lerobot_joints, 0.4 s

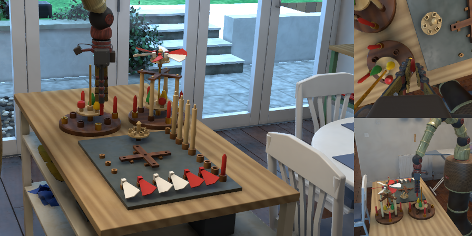R joints -14 35 30 84 -1 32 42, 620 143 946, 0 -1 -100, -46 -89 1, 12. Torso joints 381. Base. Camera -308 -1543 1561, 56 75 -33, 81 -58 5
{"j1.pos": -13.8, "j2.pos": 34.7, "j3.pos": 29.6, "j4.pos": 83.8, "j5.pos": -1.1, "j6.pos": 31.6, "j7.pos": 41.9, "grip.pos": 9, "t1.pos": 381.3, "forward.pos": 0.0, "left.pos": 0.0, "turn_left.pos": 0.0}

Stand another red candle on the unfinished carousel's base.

{"j1.pos": -15.2, "j2.pos": 36.9, "j3.pos": 30.3, "j4.pos": 82.6, "j5.pos": 0.2, "j6.pos": 30.0, "j7.pos": 40.8, "grip.pos": 6, "t1.pos": 381.3, "forward.pos": -0.1, "left.pos": 0.0, "turn_left.pos": 0.0}
